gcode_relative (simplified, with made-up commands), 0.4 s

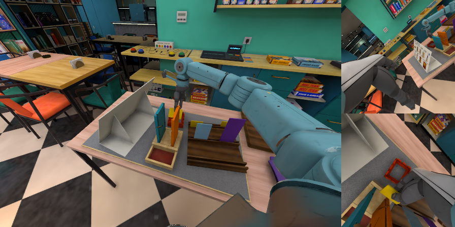R 562 -284 919, -49 51 -71, 47 -53 -71, 0, tips 15 38 124, 21 53 126, 4 54 125. L 540 413 1304, 4 -10 -99, -70 71 -10, 96, tips 15 12 123, 21 -106 124, 4 -106 125. Base. Head -28 42. Camera 164 -39 1315, 66 -35 -67, -47 -88 0

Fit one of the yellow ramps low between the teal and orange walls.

T1 G91 G1 X-3.4 Y16.7 Z-6.5 A2.0 B1.6 C-0.9 S0.0
